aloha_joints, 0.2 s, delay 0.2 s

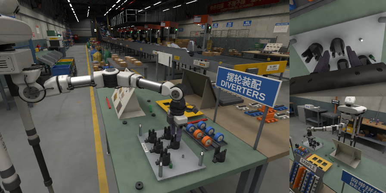R joints -6 94 98 57 82 85 -50, 857 -257 77, 0 -1 -100, -1 -100 1, 47. Torso joints 681. Base. Camera 513 -833 534, 29 89 -36, 95 -31 -1
[-0.101, 1.644, 1.709, 0.995, 1.430, 1.486, -0.872, 0.42, 0.681, 0.000, 0.000, 0.000]

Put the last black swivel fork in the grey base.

[-0.095, 1.701, 1.679, 0.976, 1.397, 1.547, -0.861, 0.42, 0.681, 0.000, 0.000, 0.000]
